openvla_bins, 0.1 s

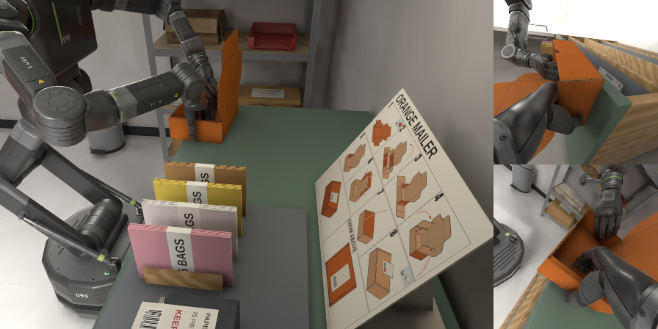R -153 -100 1088, -1 84 53, 12 -53 84, 52, tips 15 13 125, 21 80 125, 4 79 125, -12 81 122, -27 83 110. L -95 -215 1236, 67 71 24, 23 -50 83, 6, tips 16 -38 123, 20 -58 125, 4 -60 124, -13 -59 121, -27 -61 109. Base. Camera 1370, 1 -83 -56

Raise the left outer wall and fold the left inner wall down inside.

128 128 128 128 128 128 138 128 128 128 128 128 128 128 128 128 128 128 128 128 128 128 129 128 129 130 128 121 0 128 128 128 128 128 128 128 128 128 128 128 128 128 128 128 128 128 128
